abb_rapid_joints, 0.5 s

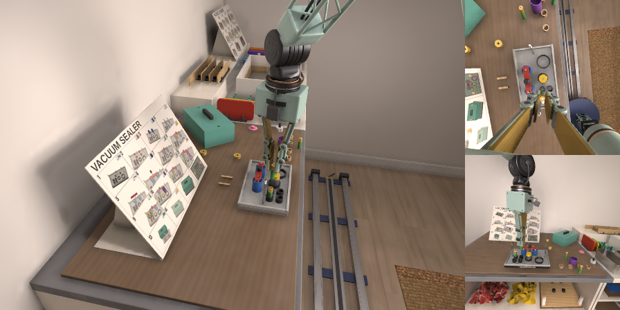R joints 54 26 111 0 43 50, 426 -553 145, 0 0 -100, -97 24 0, 13. Torso joints 69. Base. Camera 387 226 674, 17 -82 -55, -97 -22 2
MoveAbsJ [54.3,26.4,110.9,-0.2,42.9,49.7], vmax, fine, tool0;
g_MoveTo 12.9;
Set_torso [68.8];
Set_base [0.0,0.0,0.0];

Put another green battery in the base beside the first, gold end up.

MoveAbsJ [54.4,28.7,112.5,0.0,39.0,49.5], vmax, fine, tool0;
g_MoveTo 10.2;
Set_base [0.0,0.1,0.0];
